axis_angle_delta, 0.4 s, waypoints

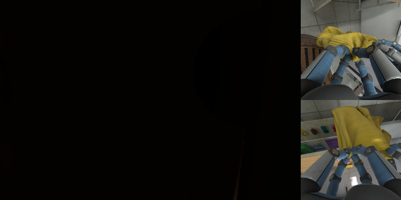R 403 -152 122, 42 37 -83, 29 81 51, 1, tips 0 -9 179, 15 0 180, 0 12 179, -15 0 179. L 368 -14 127, 30 -57 -76, 82 -26 51, 2, tips 0 13 177, 14 1 178, -1 -9 178, -15 1 179. Base. Camera -198 165 592, 85 -49 -17, -49 -87 3

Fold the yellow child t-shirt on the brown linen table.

right position: 0.0 0.0 0.0; gripper: 0.0; thumb: 0.0 2.6 -1.8; index: -3.6 0.0 -2.6; middle: 0.0 -3.4 -2.6; ring: 3.5 -0.1 -2.5
left position: 0.0 0.0 0.0; rotation: 0.84 -0.42 0.35 0.2; gripper: 0.0; thumb: 0.0 -2.1 -1.4; index: -3.2 -0.1 -2.4; middle: 0.1 3.4 -2.7; ring: 3.3 -0.2 -2.5
base: 3.4 -8.6 3.6
